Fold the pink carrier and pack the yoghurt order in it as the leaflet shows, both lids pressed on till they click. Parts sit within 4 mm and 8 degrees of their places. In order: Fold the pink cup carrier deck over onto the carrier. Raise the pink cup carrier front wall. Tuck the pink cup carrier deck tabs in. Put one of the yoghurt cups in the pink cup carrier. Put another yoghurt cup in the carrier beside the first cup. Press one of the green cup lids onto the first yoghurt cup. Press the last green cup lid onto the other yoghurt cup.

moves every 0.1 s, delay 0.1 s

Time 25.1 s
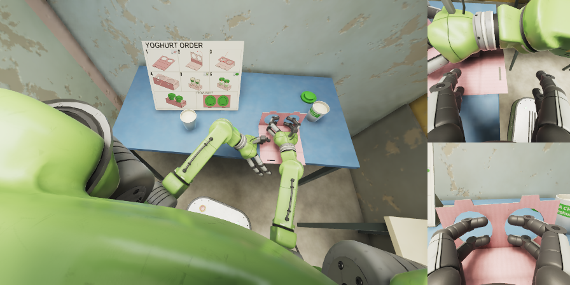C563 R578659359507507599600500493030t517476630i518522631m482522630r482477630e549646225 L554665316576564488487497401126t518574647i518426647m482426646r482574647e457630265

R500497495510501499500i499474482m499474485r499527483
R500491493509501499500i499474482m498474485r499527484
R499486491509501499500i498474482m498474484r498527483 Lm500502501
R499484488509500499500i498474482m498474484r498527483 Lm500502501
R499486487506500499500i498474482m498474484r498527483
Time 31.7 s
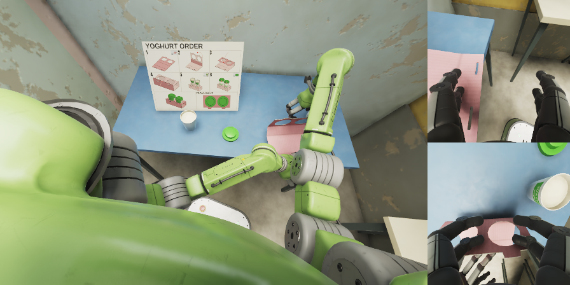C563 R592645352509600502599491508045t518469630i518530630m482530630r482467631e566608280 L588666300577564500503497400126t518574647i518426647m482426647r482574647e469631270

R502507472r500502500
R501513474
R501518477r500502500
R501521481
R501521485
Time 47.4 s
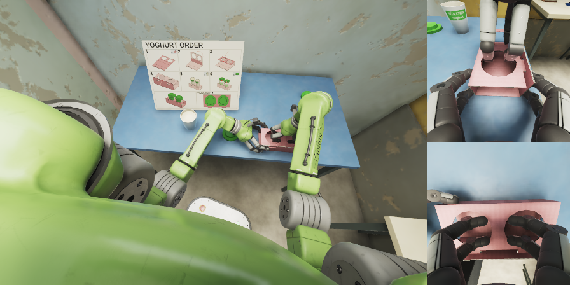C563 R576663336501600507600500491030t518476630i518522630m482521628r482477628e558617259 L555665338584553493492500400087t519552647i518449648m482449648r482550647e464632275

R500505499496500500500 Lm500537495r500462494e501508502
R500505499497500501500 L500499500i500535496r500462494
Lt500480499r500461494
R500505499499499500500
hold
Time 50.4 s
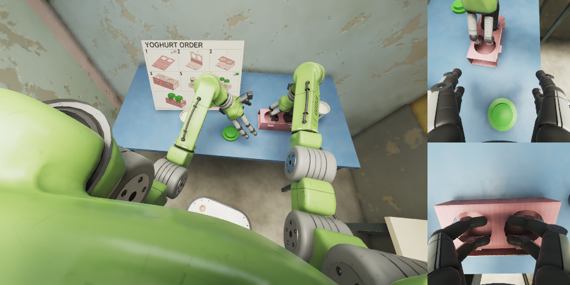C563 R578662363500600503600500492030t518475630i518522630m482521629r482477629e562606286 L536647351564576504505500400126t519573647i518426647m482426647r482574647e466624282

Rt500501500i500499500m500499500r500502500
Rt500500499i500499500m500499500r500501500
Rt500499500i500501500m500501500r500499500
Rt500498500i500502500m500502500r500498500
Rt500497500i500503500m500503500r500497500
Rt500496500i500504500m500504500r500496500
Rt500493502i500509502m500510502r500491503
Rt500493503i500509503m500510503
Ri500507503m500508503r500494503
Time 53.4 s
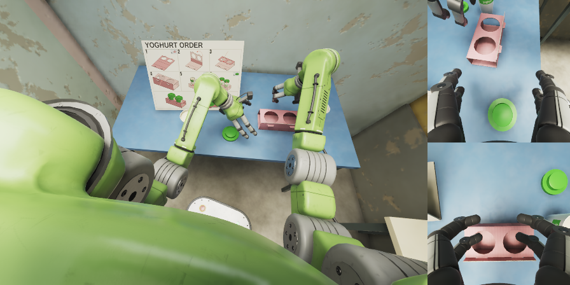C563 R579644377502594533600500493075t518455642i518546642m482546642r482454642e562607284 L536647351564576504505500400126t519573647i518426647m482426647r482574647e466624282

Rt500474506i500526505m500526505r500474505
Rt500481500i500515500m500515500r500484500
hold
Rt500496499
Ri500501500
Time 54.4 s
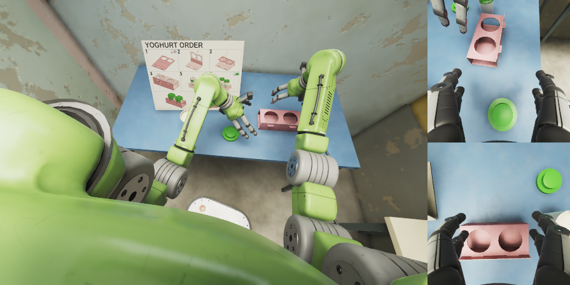C563 R586642374504594534599499490109t518438647i518563647m482562647r482437647e565607282 L536647351564576504505500400126t519573647i518426647m482426647r482574647e466624282

R547488481504507500500t500506500i500489500m500488500r500512500
R550487480504507500500t500505500i500490500m500495500r500505500
R548487481504506499500t500505500i500496500m500496500r500505500e519502492 Le501499501
R543489482503506499500t500504500i500501500m500499500r500501500e517502494
R536491485502505499500t500499500i500494500m500492500r500508500
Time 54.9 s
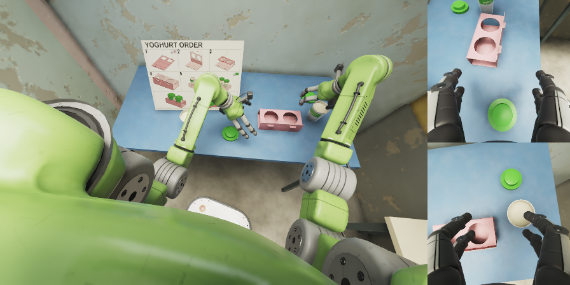C563 R611636365508592539598500479090t518446647i518553647m482553647r482447647e574608277 L536646351564576504505500400126t519573647i518426647m482426647r482574647e465624282

R529492488502504499500t500498500i500498500m500498500r500502500
R519494492501503499500t500503500m500499500r500501500
Rt500507500i500495500m500494500r500506500
Rt500503500i500501500m500501500r500499500
Rt500501500
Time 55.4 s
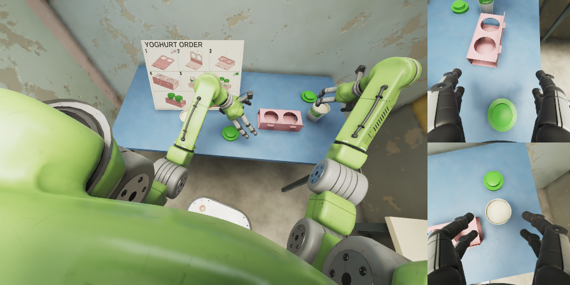C563 R620633362511591540597500474082t518450647i518548647m482547647r482453647e577607276 L536646351564576504505500400126t519573647i518426647m482426647r482574647e465624282

R499499499
hold
hold
hold
R500511504
R502522509e500502502 Le501504503
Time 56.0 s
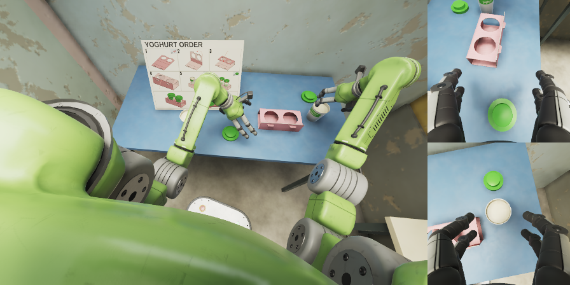C563 R620637363511591540597500474085t518450647i518551647m482550647r482449647e577608276 L536646351564576504505500400126t519573647i518426647m482426647r482574647e466624282

R503527511
R503524510
R502522509501500500500
R501519508
R501516506
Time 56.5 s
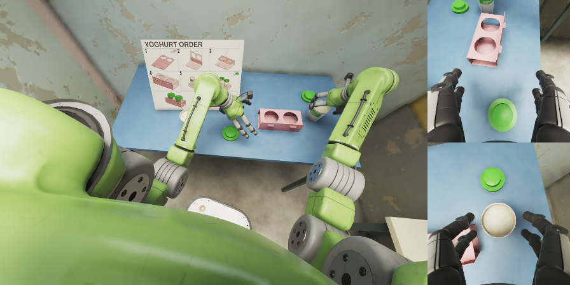C563 R621648368511591540597500474085t518450647i518551647m482550647r482449647e577609278 L536646351564576504505500400126t519573647i518426647m482426647r482574647e466625282

R501513504
R501507502
hold
hold
hold
Rt500506500i500495500m500495500r500505500
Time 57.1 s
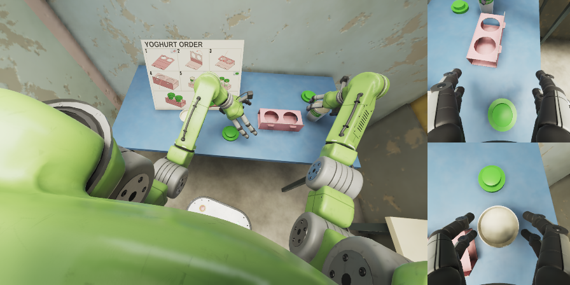C563 R622651370511591541597500474085t518450647i518551647m482550647r482449647e578610278 L536646351564576504505500400126t519573647i518426647m482426647r482574647e466625282

Rt500511500i500490500m500489500r500511500
Rt500511500i500489500m500489500r500512500
Ri500489500m500488500r500512500
Rt500504500i500488500m500488500r500512500
Rt500501499i500498499m500498499r500502499
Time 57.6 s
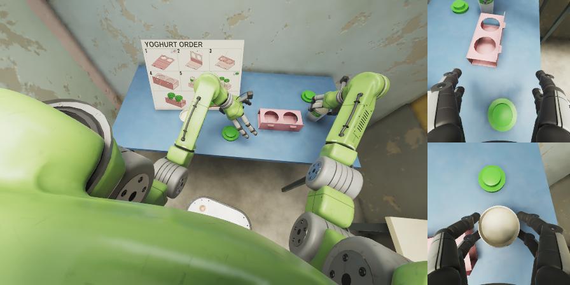C563 R622651370511591541597500474060t518461647i518537647m482537647r482463647e578610278 L536646351564576504505500400126t519573647i518426647m482426647r482574647e466625282

Rt500505499i500494499m500494499r500506499
Rt500510498i500487497m500487497r500513497
R499494499t500511498i500485497m500485497r500515497
R499484499
R499473500i500487498
R499464500
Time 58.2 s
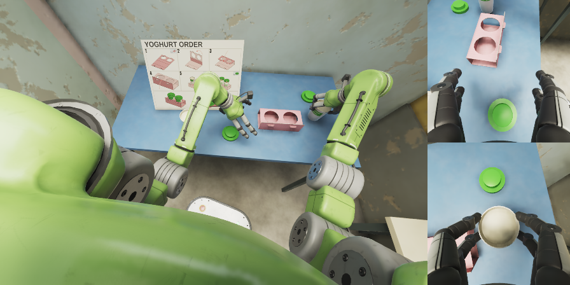C563 R622645370511591541597500474056t518463646i518536646m482535646r482465646e578608279 L536646351564577504505500400126t519573647i518426647m482426647r482574647e466625282

R499463499
R499465499
R499476499
R500488499
R500496499
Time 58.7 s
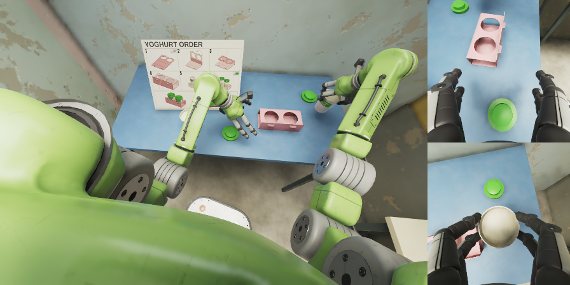C563 R622633370511591541597500474056t518463646i518536646m482535646r482465646e579601281 L536646351564576504505500400126t519573647i518426647m482426647r482574647e466625282

hold
hold
B500497502
B500489508
B501477516
B502465525
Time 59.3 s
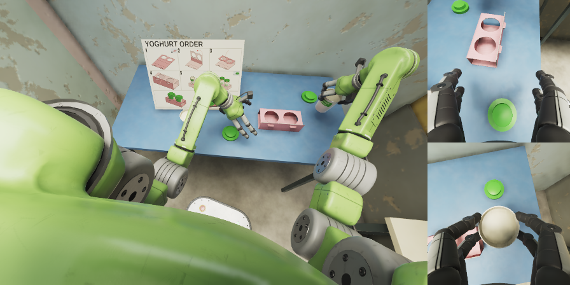C563 R622632369511591541597500474056t518463646i518536646m482535646r482465646e582601280 L536646351565576504505500400126t519573647i518426647m482426647r482574647e468624281

L504499497500500501500 B503455531
B503447537
B503441541
B504439543
B504440543
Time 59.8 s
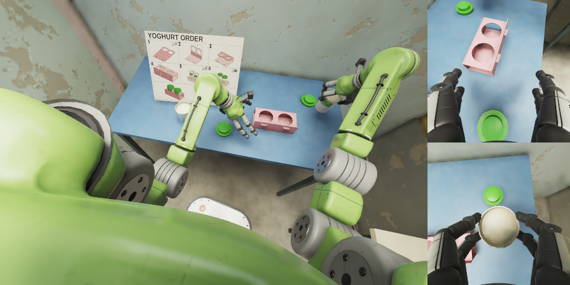C563 R622633370511591541597500474056t518463646i518536646m482535646r482465646e581601281 L536646351564577504505500400126t519573647i518426647m482426647r482574647e468624281

B504443541
B503448537
B503455531
B502465524
B501477516
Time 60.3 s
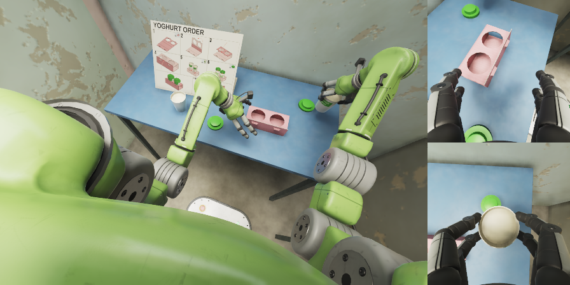C563 R621633370511591541597500474056t518463646i518536646m482535646r482465646e578601281 L535646351564577504505500400126t519573647i518426647m482426647r482574647e464624283

B500489508
hold
hold
hold
hold
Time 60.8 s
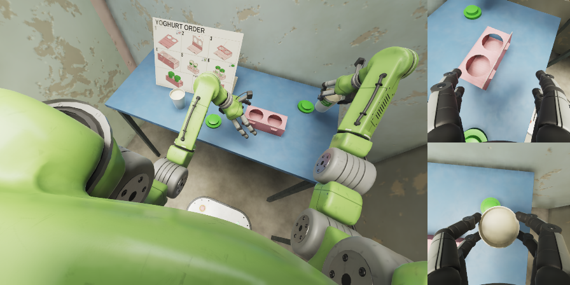C563 R622632370511591541597500474056t518463646i518536646m482535646r482465646e579601280 L536646351564577504505500400126t519573647i518426647m482426647r482574647e466624282

hold
R488499495500498500500 L491498506500498501500t500496500i500504500m500505500r500496500
R473498491500497500500 L478496515499496502500t500490500i500510500m500510500r500490500
R460498488500495500500 L468494522499494502500t500489500i500511500m500511500r500488500
R453498487500494500500 L463493525499492503500t500491499i500510499m500511499r500489499
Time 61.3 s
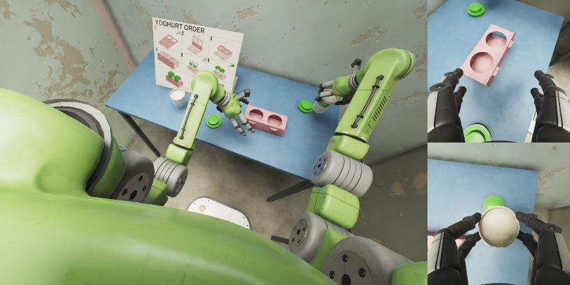C563 R615633368510591541597500477056t518463646i518536646m482535646r482465646e574604277 L530645355563578505509499400116t519566647i518434647m482434647r482566647e464623284

R449498486500493500500 L461493528499491503500t500494499i500510499m500511499r500489499
R448499485500493500500 L459493529499491504500t500495500i500511500m500511500r500490500
R449499484500493501500 L459493529499491504500t500494500i500505500m500505500r500495500
R449499484500494501500 L459492529499491504500t500493500i500504500m500504500r500496500
R453499486499494501500 L458492527499491504500t500502500i500504500m500505500r500495500
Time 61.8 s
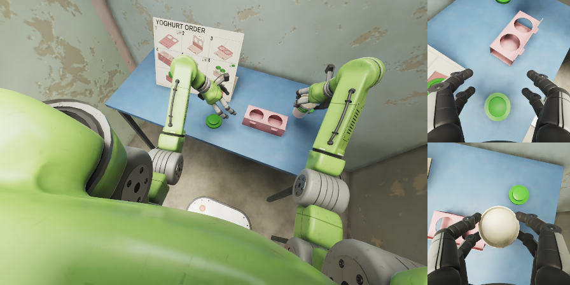C563 R589632360505590543599500489056t518463646i518536646m482535646r482465646e562609266 L509642370557581512524498403092t519555647i518447647m482448647r482552646e462618292

R458499488499494500500e486506488 L456492524499490505500t500498501i500512500m500512500r500488500
R466499490500495500500e489506492 L454492520499490505500t500498500i500501500m500500501r500500501
R475499492500496501500 L452491515499490505500t500495500i500502500m500501500r500499500
R486499494 L451491510499489505500i500495500m500494500r500505500e488494506
L450492505499489505500e488495504
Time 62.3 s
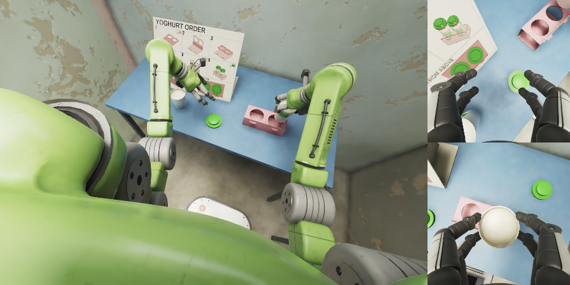C563 R571632355501590543600500498056t518463646i518536646m482535646r482465646e557612261 L485638382548586519541497409082t519551647i518453647m482453647r482547647e457613298

L450491503499489505500e488495503
L451491501499490505500
L456492500499491504500
L461493500499491504500
L469494500499493503500
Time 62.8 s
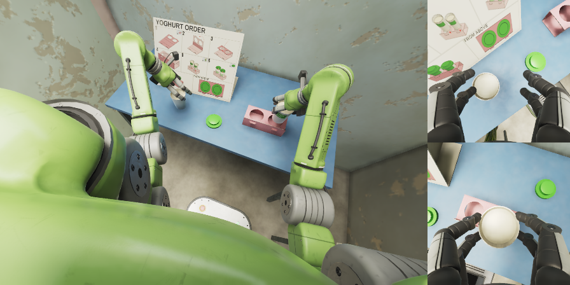C563 R571633355501590543600500498056t518463646i518536646m482535646r482465646e557612261 L458634384536590526559499419084t519550647i518450647m482449647r482550647e451610299

L476495500499495503500
L487497499500497502500
L496498499
hold
hold
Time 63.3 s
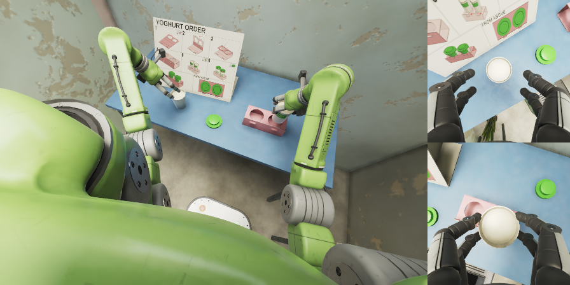C563 R571633355501590543600500498056t518463646i518536646m482535646r482465646e557612261 L451633384533591527563500422084t519550647i518450647m482449647r482550647e449609300

hold
hold
R501503503 L504511501
R502508506 L508522503
R502512505 L510527505
R501513502 L510525505
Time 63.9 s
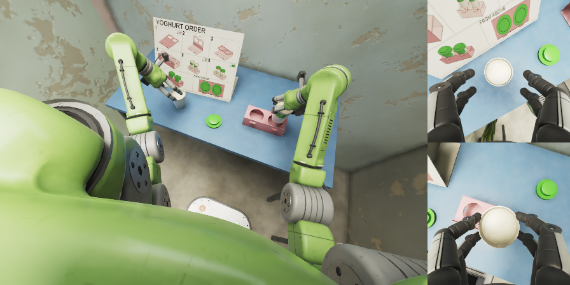C563 R571636357501591542600500498056t518463646i518536646m482535646r482465646e557613262 L454641386533591527562500422084t519550647i518450647m482449647r482550647e450613299

R500514500 L508522504
R500515498e500503499 L507519504e502513502
R500517498 L506515504
R501518498 L505513503
R500518499 L503507501
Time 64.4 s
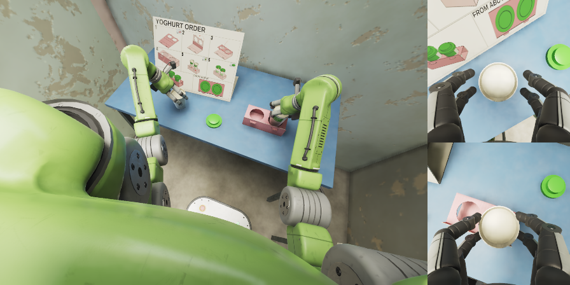C563 R571644357501591542600500498056t518463646i518536646m482535646r482465646e557615260 L457650388533591527562500422084t519550647i518450647m482449647r482550647e452617300

R500516499 L502502499
R500511499
R500506498
R500503498
hold
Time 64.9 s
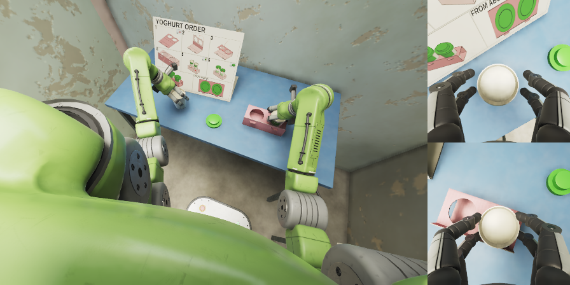C563 R571650357501591542600500498056t518463646i518536646m482535646r482465646e557618259 L458651388533591527562500422084t519550647i518450647m482449647r482550647e452618300

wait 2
R501498499t500504500i500493499m500493499r500507499 Lt500493500i500505500m500505500r500495500
R501496499t500501500i500499500m500499500r500501500 Lt500487500i500511500m500511500r500489500
Rt500499500i500501500m500501500r500499500 Li500512500m500511500r500488500
R500496499t500499500i500502500m500502500r500499500 Li500512500m500512500r500488500
R500497499t500498500i500502500m500502500r500498500 Lt500494500i500511500m500512500r500489500
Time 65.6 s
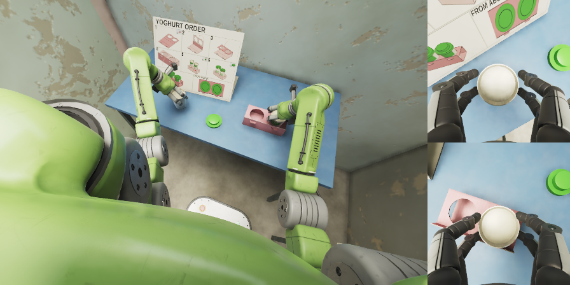C563 R571650357501590543600500498060t518462646i518538646m482537646r482463646e557617259 L457651388533591527562500422062t519538647i518460647m482459647r482539647e452618300

R500496499t500498500i500502500m500502500r500498500 Li500499500m500505500r500499500
R500497498t500492500i500508500m500509500r500491500 Lt500499499i500502499m500502499r500498499
Rt500489500i500512500m500512500r500487500 Lt500495498i500509498m500508498r500491498
R500497498i500510500 Lt500491498i500517497m500516497r500484497
R501495498m500505500r500494500 Lt500488498i500519497m500519497r500481497
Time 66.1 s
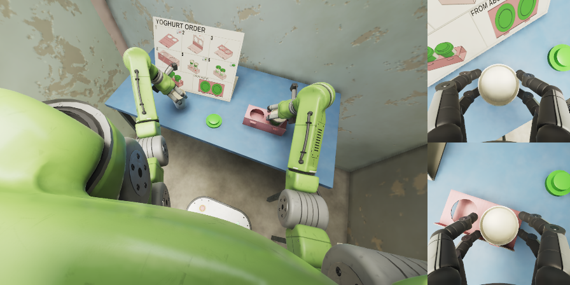C563 R571648357501590543600500498079t518452646i518547647m482548647r482453646e557617259 L458651388533591527562500422056t519536646i518464646m482463646r482537646e452618300

R501487497 Lm500518497
R501479495 L500497499i500516497
R506471496500502500500e503492507 L500489499r500481496
R515467500501504500500e506491513 L500478499
R529473511502507500500 L502466498
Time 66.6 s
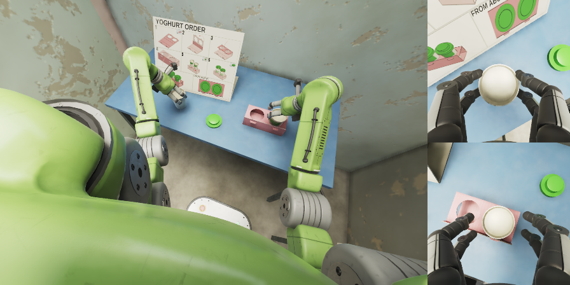C563 R574637357502590543600500495085t518450646i518550646m482550647r482450646e558614262 L458647388533591527562500422053t519535646i518465646m482465646r482536646e452616300

R541484521502509499500 L506459497500501500500
R548494527502510499500 L519460494500503500500
R549500528503511499500 L533466491500506500500
R548510527503511499500 L544475488499508500500e514489500
R545517525503511499500e510499513 L551482486499509500500e516495499
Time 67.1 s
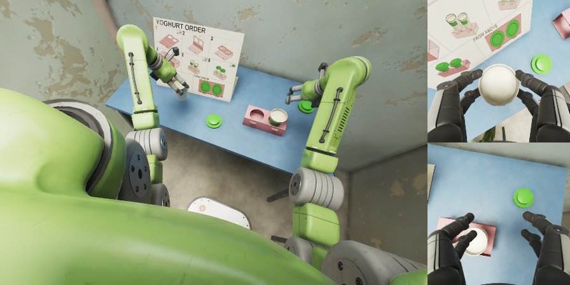C563 R597635370511589545597500477085t518450646i518550646m482550647r482450646e567608275 L470630385535591524557501418053t519535646i518465646m482465646r482536646e455607301

R541521522503509499500 L553486485500509500500
R536521520503508499500 L553487485500509499500
R528519516503507499500 L553490484500509499500
R521514511503505499500 L553493485500509500500
R511508505 L553496485500509500500
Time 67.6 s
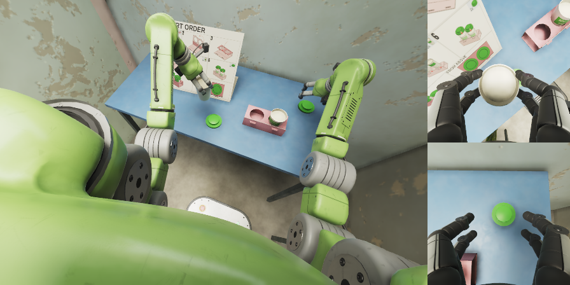C563 R614644380517587546594501465085t518450646i518550646m482550647r482450646e573606282 L495625379537591519544501410053t519535646i518465646m482465646r482536646e464605299

R503503501501501499500e501500501 L553499485500509499500e518502504
Re499499500 L553504485500509499500e519505505
R499499499 L552507485500509499500
L552509486500509499500
L551510486500509499500
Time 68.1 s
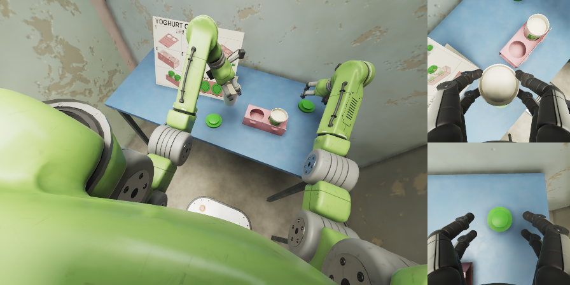C563 R615645381518586547593500463085t518450646i518550646m482550647r482450646e573605282 L523626371540591513529501404053t519535646i518465646m482465646r482536646e473606300

L547509487500508500500
L541508488500507500500
L533506490500506499500
L524504492500505499500
L513501495
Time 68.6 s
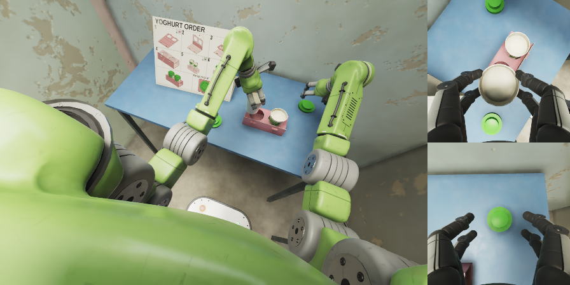C563 R615645381518586547593500463085t518450646i518550646m482550647r482450646e573606282 L545631365541591507516500401053t519535646i518465646m482465646r482536646e482606302

hold
hold
hold
hold
hold
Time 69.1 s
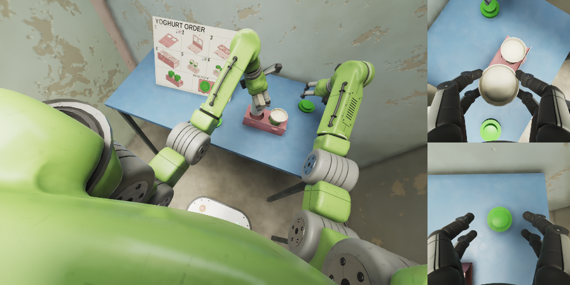C563 R615645381518586547593500464085t518450646i518550646m482550647r482450646e573606282 L547631365541591506515500401053t519535646i518465646m482465646r482536646e482606302

hold
hold
R498499499 L498499499
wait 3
R502510503t500507500i500494500m500494500r500506500 L504502501
R505521507i500488500m500489500r500512500 L508507502
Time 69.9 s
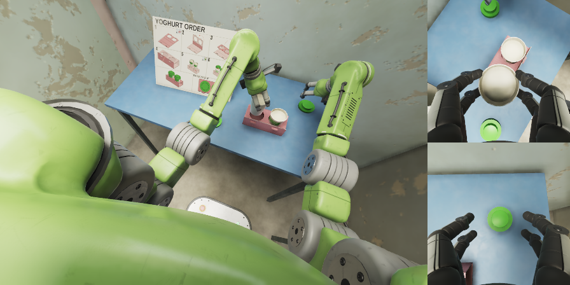C563 R615645381518586547593500464084t518450646i518550646m482550647r482450646e573606282 L547632365541591506515500401053t519535646i518465646m482465646r482536646e483606302

R506527509t500507500m500489500 L507511501
R506524510t500507500i500495500m500495500r500505500 L504513500
R504521509t500497500i500498500m500498500r500502500e505495508 L501514500
R503517508t500503500i500490499m500490499r500510499 L499515499
R502513507t500500501i500499500m500499500r500501500 L498517499
